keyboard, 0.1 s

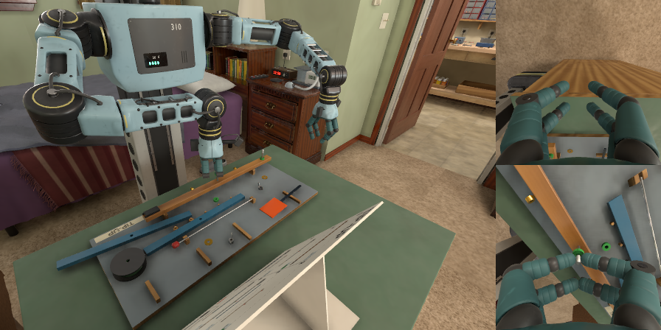R -97 430 603, -3 100 0, 23 1 -97, 5, tips 19 -11 108, 19 11 108, -19 7 107, -19 -7 107. L 284 405 840, 0 100 0, 69 0 -72, 26, tips 18 21 131, 19 -21 131, -19 -20 131, -19 21 131. Base. Camera 1274, 2 54 84, 100 -3 0

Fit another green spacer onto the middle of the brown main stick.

R> f6 x5
